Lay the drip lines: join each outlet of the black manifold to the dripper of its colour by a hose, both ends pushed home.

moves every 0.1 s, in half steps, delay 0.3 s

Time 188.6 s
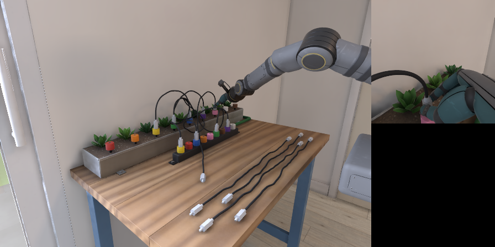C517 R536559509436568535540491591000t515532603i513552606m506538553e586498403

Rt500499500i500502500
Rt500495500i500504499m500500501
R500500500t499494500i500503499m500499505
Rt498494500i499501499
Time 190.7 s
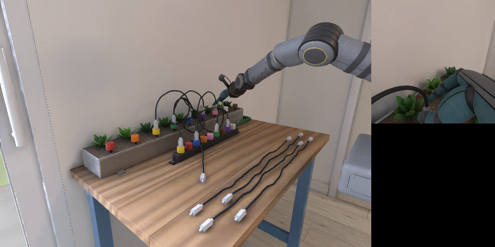C517 R536555509435569532540495592009t513524605i513555605m505536562e588495404

Rt500506500i501494500
Rt499500500i500494500
Rt500506498i501494498
Rt500515495i502486495m500500497
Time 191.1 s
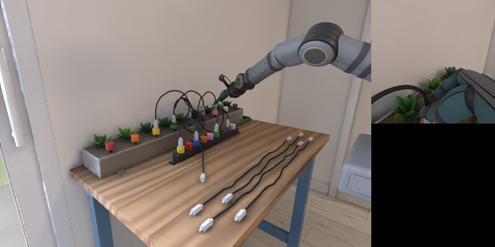C517 R537555509435569532540495592000t513531605i514548606m505537562e588495404

Rt501521492i503482492
R501502503t501518494i503485494
R501504503t500512496i501490496m500500497
R503508503
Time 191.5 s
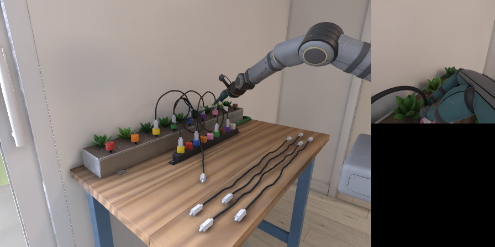C517 R537555509435569532540495592000t513531605i514546606m505537560e588495404

R502510501m500500497
R502516501t500513496i501487496m500500497
R500520500t500515495i502486495
R498524499t501516494i503484494m500500498
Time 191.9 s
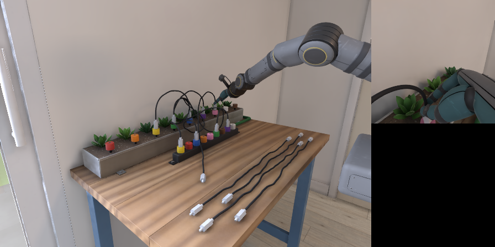C517 R537555510435569532540495592000t514532605i513547606m505537557e588495404

R498528499t500518493i503482493m500500498
R496530499t500520492i503481492
R496532499t499521492i502480491m500501498
R496532499
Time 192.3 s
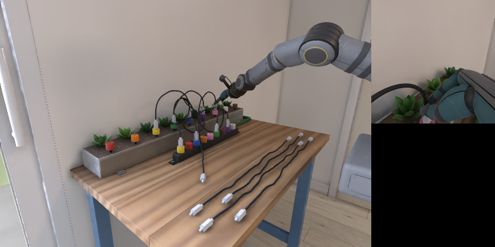C517 R537556509434568533540495591000t516532605i515547606m505537555e588495405

R498532499
hold
hold
hold
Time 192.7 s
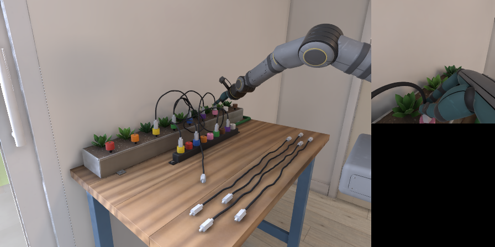C517 R537557509434568533540494591000t516533605i514547606m505538553e588496405

R500514500
R502502501
R504500501t498512494i502486494m500500502
R502500501t497499498i500499498m500500504
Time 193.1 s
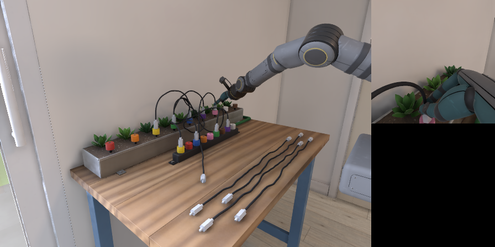C517 R537557509434568533540494591000t516533605i514547606m505538553e588496405

Rt497489499i499509499m500498507
Rt497489499i498511499m500499507
Rt497488500i498511500
Rt499494500i499506500m500500503
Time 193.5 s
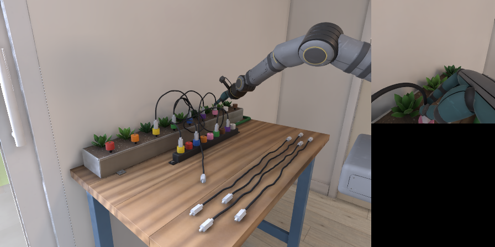C517 R537557509435569532540495592000t515530604i514549605m505537556e588495405

Rt500498500i500501500m500500502
R503496499t500501500
R515484494
R528468486i500499500
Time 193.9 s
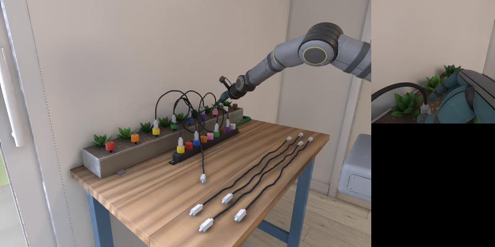C517 R537557509435569532540495592015t512520604i513559605m505536562e588495405

R546446478
R557428471
R561406464500498500500
R560390459500494500500
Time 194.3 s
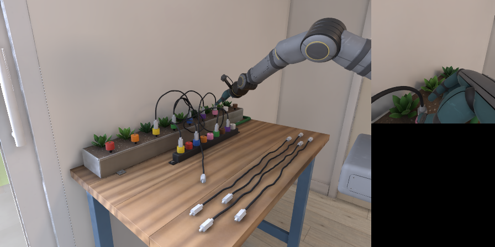C517 R540553508435569532540495592013t512521604i513558605m505536562e591490404

R555384449498484499500
R547392436498472499500
R532426418496462499500
R519462403498458499500
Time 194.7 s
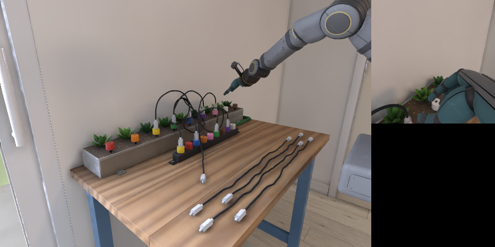C517 R549538502434569531538495592013t512521604i513558605m505536562e601474398

R505494400498458499500
R496510406500458500500
R494520413500460500500
R489526414498458499500
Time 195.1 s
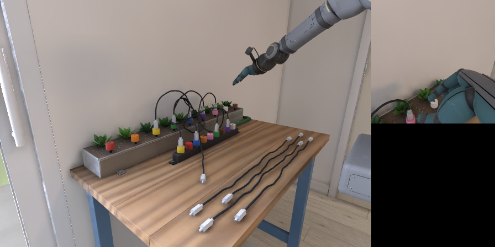C517 R554530488430569516519497598013t512521604i513558605m505536562e622462398

R485532408496454499500
R477534406496450499500
R471532406496446501500
R462526409496446501500
